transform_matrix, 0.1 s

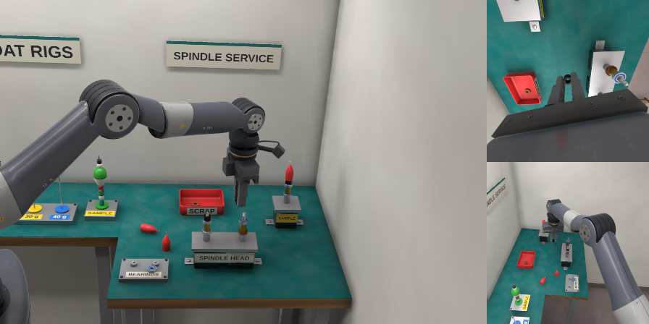R 687 143 123, -1 0 -100, -5 -100 0, 15. Base. Camera 186 -1042 921, 34 81 -48, 93 -36 6
matrix: 0.999 -0.045 -0.010 0.687 -0.045 -0.999 -0.001 0.143 -0.010 0.001 -1.000 0.123; gripper: 0.015
base: 0.000 0.000 0.000

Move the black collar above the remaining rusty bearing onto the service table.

matrix: 0.999 -0.045 -0.007 0.689 -0.045 -0.999 0.003 0.155 -0.007 -0.003 -1.000 0.076; gripper: 0.000
